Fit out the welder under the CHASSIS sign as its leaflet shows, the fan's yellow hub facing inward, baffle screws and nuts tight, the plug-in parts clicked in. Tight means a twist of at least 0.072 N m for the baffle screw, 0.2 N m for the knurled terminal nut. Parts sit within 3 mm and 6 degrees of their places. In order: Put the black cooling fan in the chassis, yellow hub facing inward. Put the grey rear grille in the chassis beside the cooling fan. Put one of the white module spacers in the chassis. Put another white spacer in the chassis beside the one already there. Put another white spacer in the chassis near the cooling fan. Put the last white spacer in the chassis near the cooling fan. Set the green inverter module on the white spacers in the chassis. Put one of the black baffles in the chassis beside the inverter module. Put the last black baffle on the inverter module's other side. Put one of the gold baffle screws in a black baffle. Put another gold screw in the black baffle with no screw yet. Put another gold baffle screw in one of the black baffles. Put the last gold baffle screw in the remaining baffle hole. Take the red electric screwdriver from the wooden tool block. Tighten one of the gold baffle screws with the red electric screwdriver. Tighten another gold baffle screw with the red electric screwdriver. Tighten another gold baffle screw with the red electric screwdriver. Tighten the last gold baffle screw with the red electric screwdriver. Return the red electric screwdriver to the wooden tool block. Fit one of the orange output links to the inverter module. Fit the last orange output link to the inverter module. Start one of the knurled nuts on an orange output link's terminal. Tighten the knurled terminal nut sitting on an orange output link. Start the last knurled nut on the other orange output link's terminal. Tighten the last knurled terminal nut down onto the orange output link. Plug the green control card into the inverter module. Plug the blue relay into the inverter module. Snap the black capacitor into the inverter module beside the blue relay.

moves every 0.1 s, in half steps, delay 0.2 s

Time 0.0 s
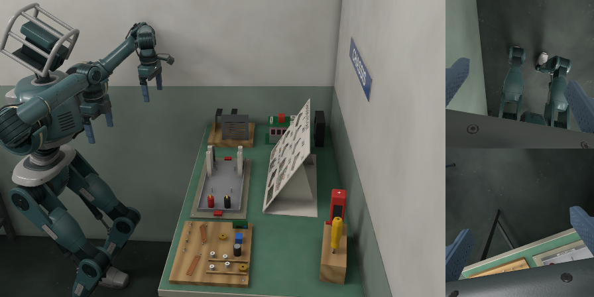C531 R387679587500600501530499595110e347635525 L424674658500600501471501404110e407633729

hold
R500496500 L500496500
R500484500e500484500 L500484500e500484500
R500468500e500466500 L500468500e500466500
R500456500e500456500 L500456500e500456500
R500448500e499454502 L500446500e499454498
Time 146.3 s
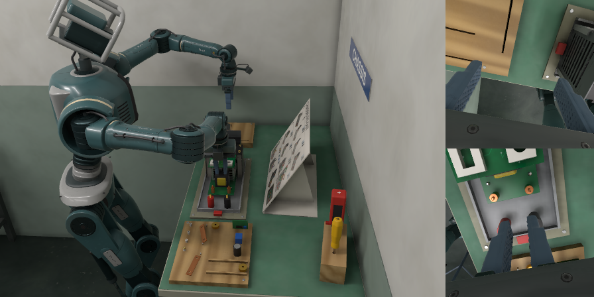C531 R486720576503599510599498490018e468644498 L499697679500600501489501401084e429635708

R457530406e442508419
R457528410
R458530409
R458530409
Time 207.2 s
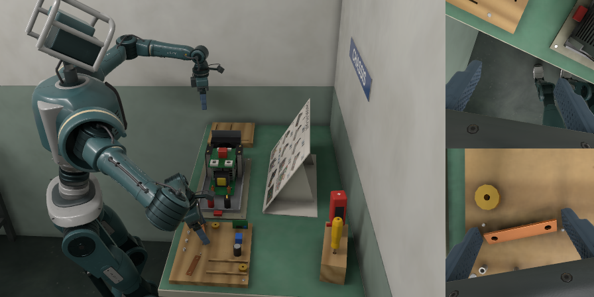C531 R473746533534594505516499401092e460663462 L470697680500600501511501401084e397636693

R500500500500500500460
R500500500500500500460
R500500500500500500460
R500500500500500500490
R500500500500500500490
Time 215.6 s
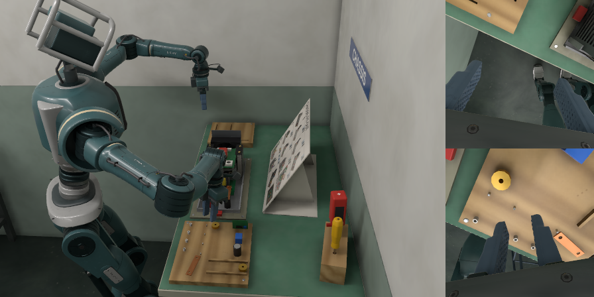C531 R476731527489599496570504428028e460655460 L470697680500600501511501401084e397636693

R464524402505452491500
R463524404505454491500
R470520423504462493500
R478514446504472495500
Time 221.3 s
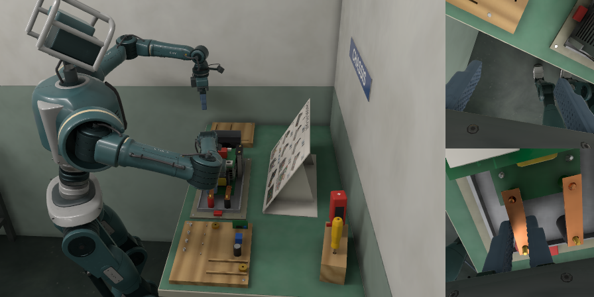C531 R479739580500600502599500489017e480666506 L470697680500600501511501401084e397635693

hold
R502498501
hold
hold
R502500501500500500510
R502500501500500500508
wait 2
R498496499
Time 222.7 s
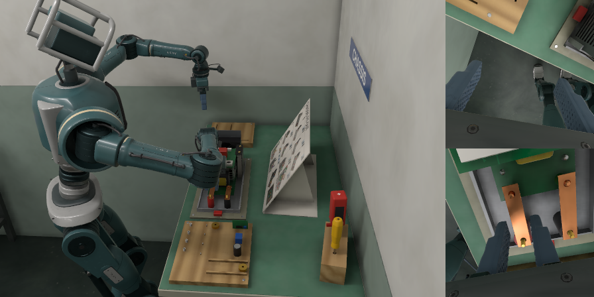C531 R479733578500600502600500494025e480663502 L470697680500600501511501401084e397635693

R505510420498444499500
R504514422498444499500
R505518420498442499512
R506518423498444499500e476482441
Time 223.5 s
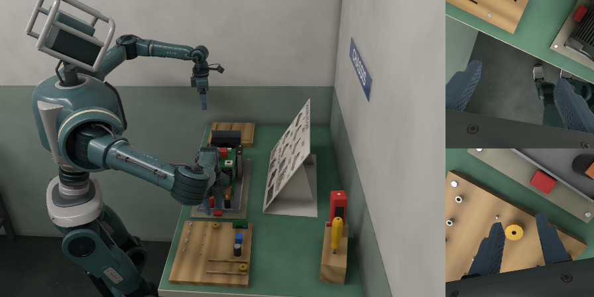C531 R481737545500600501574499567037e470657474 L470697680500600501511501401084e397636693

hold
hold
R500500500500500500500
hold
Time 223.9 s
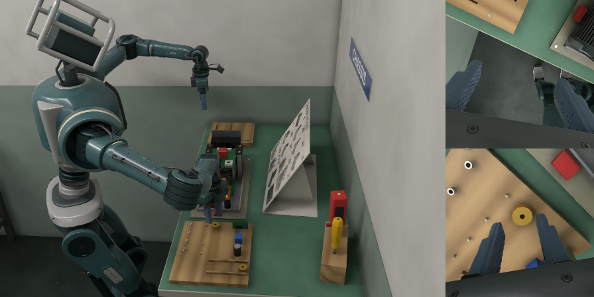C531 R481738541500600500566500575037e469656472 L470697680500600501511501401084e397635693

R502504501
R504522501
R506540500499498502500
R506542500
R504536501
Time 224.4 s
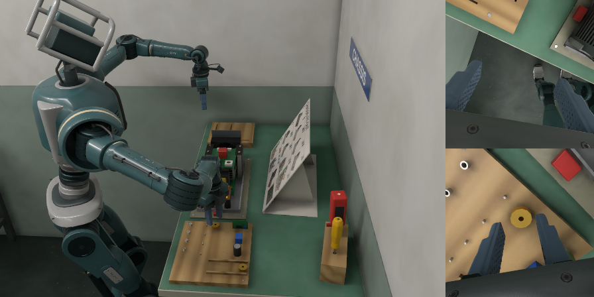C531 R482743541500600500566500575037e469658473 L470697680500600501511501401084e397635693

R502522501
hold
hold
R500500500500500500463
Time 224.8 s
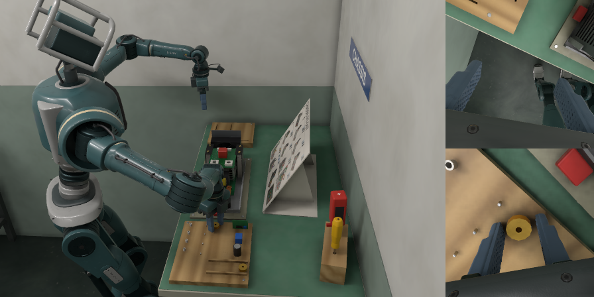C531 R482748541500600500565500576037e470661475 L470697680500600501511501401084e397635693

hold
hold
hold
hold
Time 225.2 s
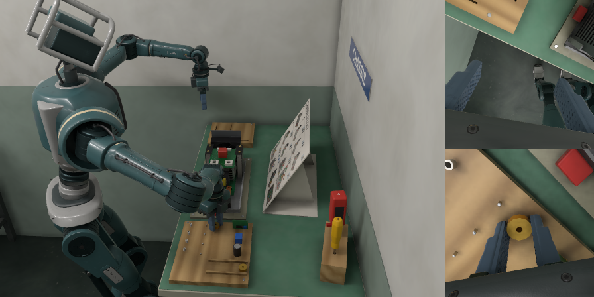C531 R482748541500600500565500576025e470661475 L470697680500600501511501401084e397635693

hold
R499480504500494500500
R498462508500482500500
R497464518500464500500
R496478528500448500500
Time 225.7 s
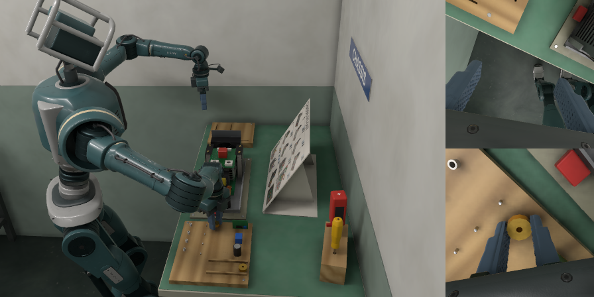C531 R482744542500600500561500580025e470659474 L470697680500600501511501401084e397635693

R494484534500440500500
R494484534498438499500
R495484532498438499500e518486530
R495484532500436500500e517482528
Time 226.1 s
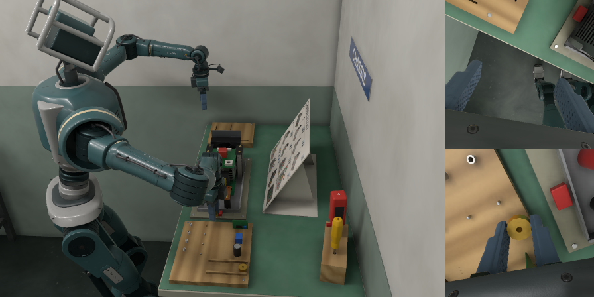C531 R481739548500600500522500597025e473658479 L470697680500600501511501401084e397635693

R495484532499438502500
R494482534499438502500
R496482534500436500500
R497484532500438500500
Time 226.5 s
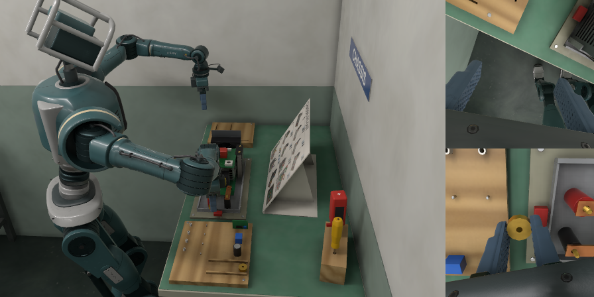C531 R480736555500600500475500597025e477655486 L470697680500600501511501401084e397635693

R495484532500438500500
R495482532500436500500
R494482534500436500500
R494484534500438500500
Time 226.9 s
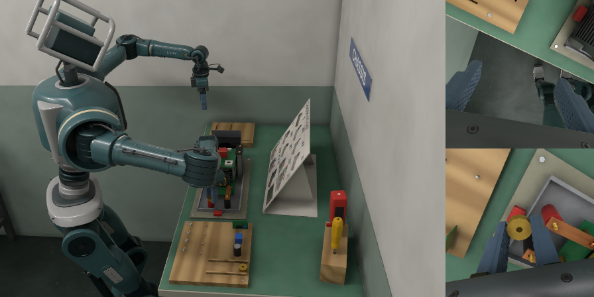C531 R479732562500600500433500575025e479653492 L470697680500600501511501401084e397635693

R494484534500438500500
R495486532500440500500
R497500524500454500500
R498514514500470500500
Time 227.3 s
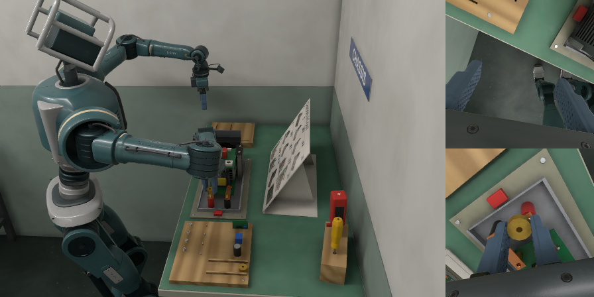C531 R478729570500600500407500537025e481651498 L470697680500600501511501401084e397635693

R498514506500486500500
hold
hold
R500500500
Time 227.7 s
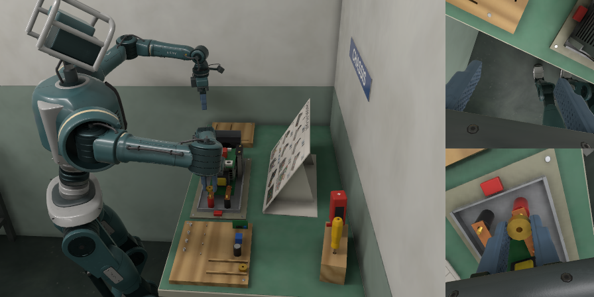C531 R478731572500600500403500524025e481652501 L470697680500600501511501401084e397635693

R500502500
R499512502
R500524506499500502500
R501524504e502504509
R499518502
R500514500
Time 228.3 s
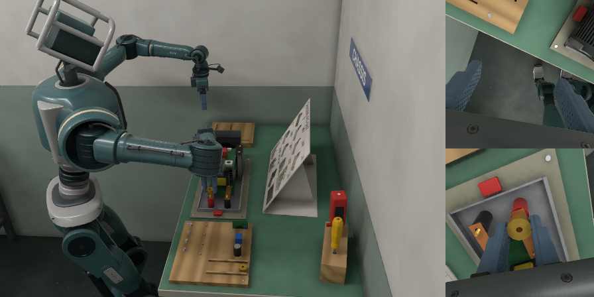C531 R478734572499600500403499524025e482653502 L470697680500600501511501401084e397635693

R498516499
R500510500
hold
hold
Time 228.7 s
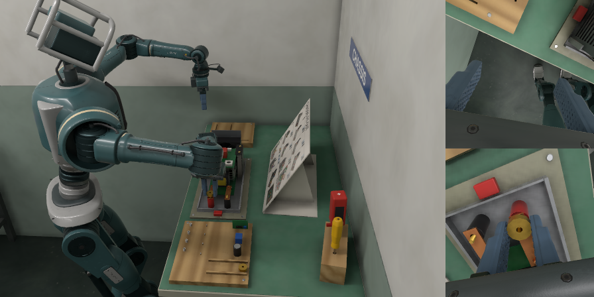C531 R478737572499600500403499524025e482654503 L470697680500600501511501401084e397635693

R500504500500548500500
R502502499500596500500
R502502499500614500500
R502502499500616500500
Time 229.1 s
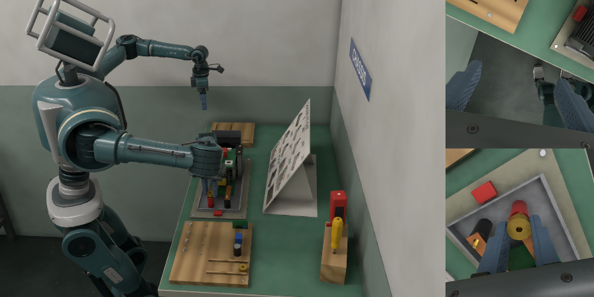C531 R478737572499600500416500554024e481656502 L470697680500600501511501401084e397636693

R501502498500618500500
R501502496500618500500
R501502498500614500500
R501502498500618500500e497510495
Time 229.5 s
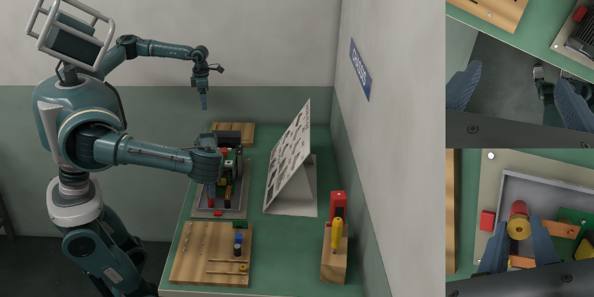C531 R478737572499600500487500599024e480659501 L470697680500600501511501401084e397635693

R501502498500618500500
R501502498500616500500
R501502498500616500500
R501502498500616500500
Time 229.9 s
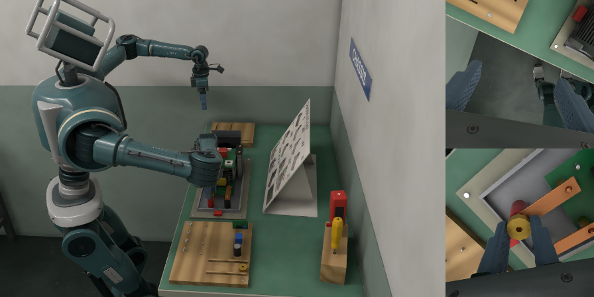C531 R478737572499600500567501574024e480662500 L470697680500600501511501401084e397635693

R501502498500616500500
R501502498500616500500
R501502498500614500500e495512494
R501502498500614500500
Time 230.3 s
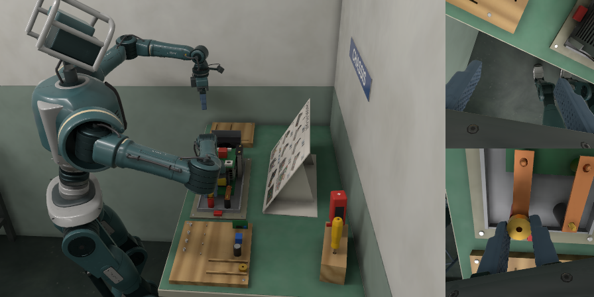C531 R478737571499600500600501497024e478666498 L470697680500600501511501401084e397635693

R501502498500616500500
R501502498499616502500
R501502498499616502500
R501502498500616500500
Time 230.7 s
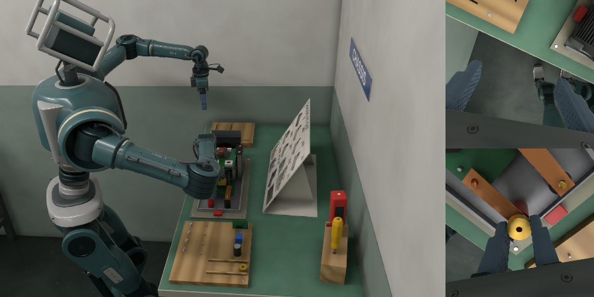C531 R477737572499600501563501423024e477669497 L470697680500600501511501401084e397635693

R502502499498618499500e494516500
R502502499498618501500
R502502499499616502500
R502502499498614499500
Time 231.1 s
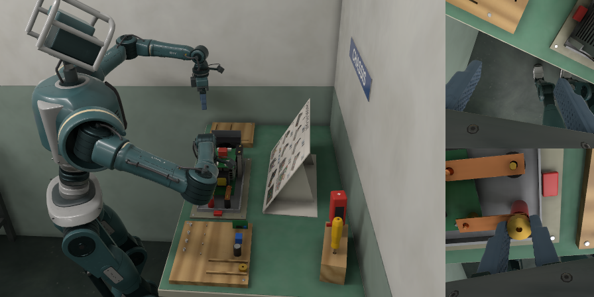C531 R477737572499600501482501402024e476673497 L470697680500600501511501401084e397635693

R503502497498614499500
R503502497498608499500e494518500
R501502496498570501500
R501502496
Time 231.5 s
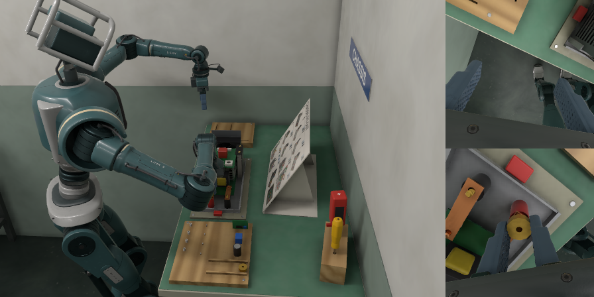C531 R477737573500600501415500448024e474678498 L470697680500600501511501401084e397636693

hold
hold
R501502496498500501510
R501502496498500499509
hold
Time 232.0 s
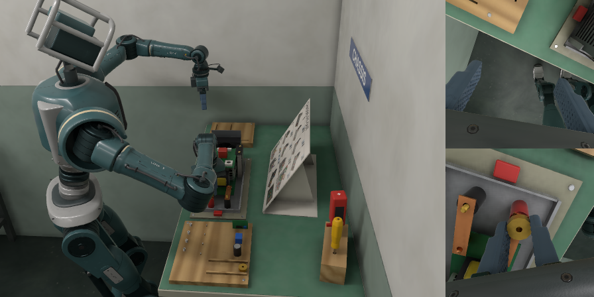C531 R477737573500600501409500458024e474678498 L470697680500600501511501401084e397636693

hold
R500500500499492502500
R500500500499450502500
R501500498500406500500
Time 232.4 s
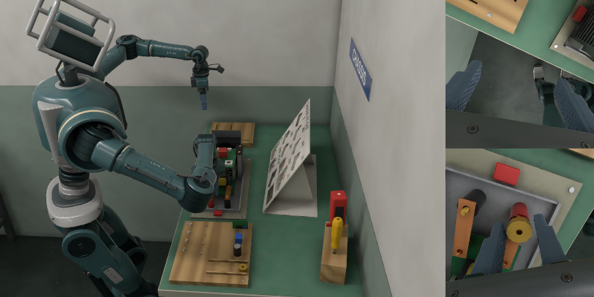C531 R477738572500600500410500457033e474678498 L470697680500600501511501401084e397636693

R501498498502386501500
R499498498502384501500
R498500499500384500500e510474501
R499500498500382500500
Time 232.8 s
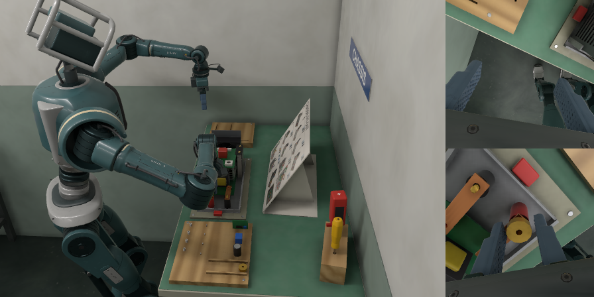C531 R478738572499600500457500410033e475674497 L470697680500600501511501401084e397636693

R502500501502380501500
R501500498502382501500
R501500498500382500500
R501500498500382500500
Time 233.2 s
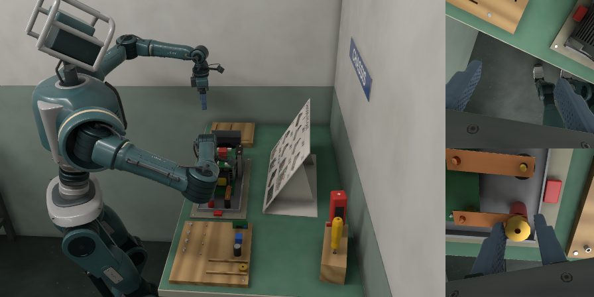C531 R477738572499600501542501409033e477670497 L470697680500600501511501401084e397635693

R502500501502382501500
R502500501502382501500e508476502
R502500501500382500500
R502498501500382500500
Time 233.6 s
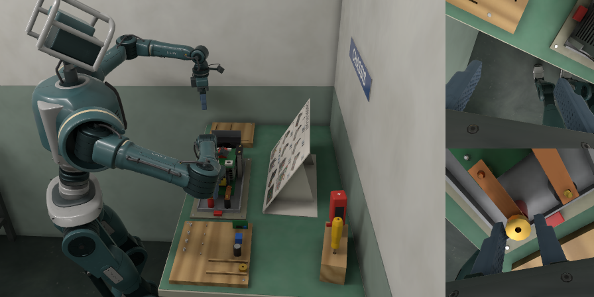C531 R478738571498600500597502474033e478666498 L470697680500600501511501401084e397635693

R502500501502382501500
R502500501502382501500
R502500501500382500500
R501500502500384500500
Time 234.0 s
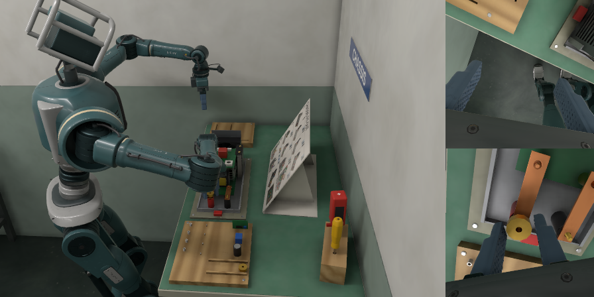C531 R478738571498600500581501558033e479662499 L470697680500600501511501401084e397635693

R501500502500382500500
R499500502500380500500e506478508
R499500502500382500500
R499498502500384500500
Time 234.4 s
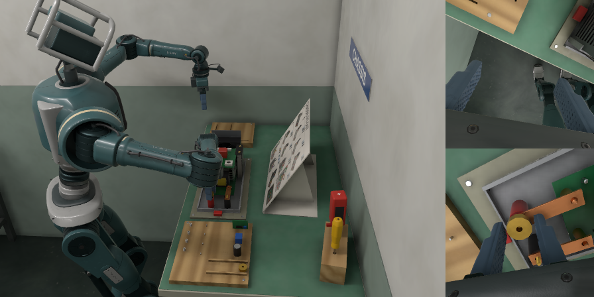C531 R478738572499600500507501600033e481659501 L470697680500600501511501401084e397636693

R499500502502384501500
R498500501500382500500
R498500501500382500500
R499500502500390500467
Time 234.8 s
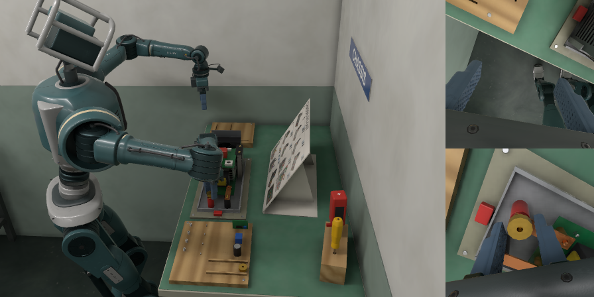C531 R478738572499600500428499569033e481656502 L470697680500600501511501401084e397636693

R500500500500432500500
R500500500500476500500
R500500500500496500500
R500500500500508500500
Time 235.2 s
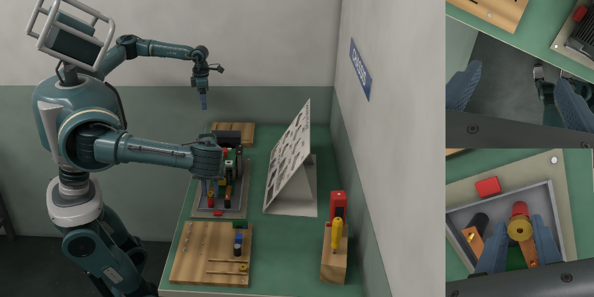C531 R478738572499600500401499513026e481655503 L470697680500600501511501401084e397636693

R502500499500550500500
R502500499500592500500e499506498
R502500499500612500500
R502500499500616500500
